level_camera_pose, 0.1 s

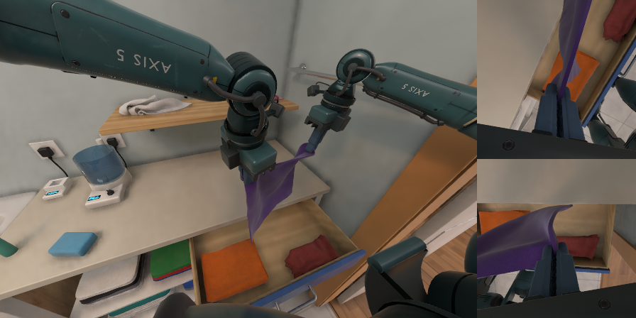R 213 242 399, -16 99 7, 83 9 54, 3. L 18 243 269, 4 97 24, 53 18 -83, 3. Base. Head -19 36. Camera 1417, 0 58 81, 100 0 0
R553560350484599507583509554003 L505561317504597524553518417003 B500500500 E500500

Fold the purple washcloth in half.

R554561350487599508584507554002 L504561317504597524553518417000 B500500440
